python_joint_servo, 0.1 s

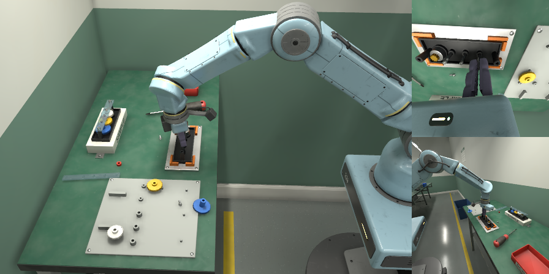R joints 7 51 -1 75 -22 72 -42, 653 -90 55, -14 -3 -99, -26 97 1, 4. Torso joints 438. Base. Camera 555 698 741, 3 -76 -65, -100 -4 0
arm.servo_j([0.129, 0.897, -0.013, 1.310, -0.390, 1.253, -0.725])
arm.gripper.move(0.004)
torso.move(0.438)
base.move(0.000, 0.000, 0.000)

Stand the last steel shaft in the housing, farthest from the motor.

arm.servo_j([0.129, 0.906, -0.012, 1.313, -0.386, 1.239, -0.719])
arm.gripper.move(0.000)
